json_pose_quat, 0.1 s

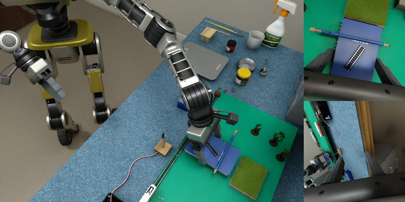R 394 41 153, 50 50 -71, -50 -50 -71, 50. L 626 487 85, 28 29 -92, 71 -71 0, 99. Camera 935 239 770, -60 12 -79, 18 98 1
{"right": {"position": [0.394, 0.041, 0.153], "rotation": [0.353, -0.854, 0.354, -0.145], "gripper": 0.050}, "left": {"position": [0.626, 0.487, 0.085], "rotation": [0.081, -0.904, -0.374, -0.189], "gripper": 0.099}}

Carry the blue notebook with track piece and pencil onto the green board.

{"left": {"position": [0.630, 0.489, 0.071], "rotation": [0.082, -0.904, -0.374, -0.191], "gripper": 0.089}}
